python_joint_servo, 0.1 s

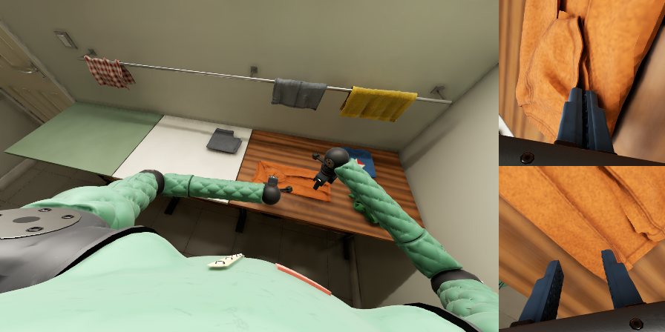R joints 22 40 -41 115 45 -102 -7, 615 -219 102, 0 0 -100, 82 -57 0, 40. L joints 36 31 -85 113 -6 -81 -3, 615 7 26, 71 0 -71, -71 0 -71, 2. Torso joints 857. Base. Camera 133 16 826, 57 14 -81, 24 -97 0
right.servo_j([0.385, 0.691, -0.716, 2.011, 0.779, -1.777, -0.125])
right.gripper.move(0.040)
left.servo_j([0.636, 0.548, -1.479, 1.964, -0.112, -1.407, -0.056])
left.gripper.move(0.002)
torso.move(0.857)
base.move(0.000, 0.000, 0.000)

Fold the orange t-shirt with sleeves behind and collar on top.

left.servo_j([0.637, 0.548, -1.478, 1.964, -0.106, -1.408, -0.058])
left.gripper.move(0.012)
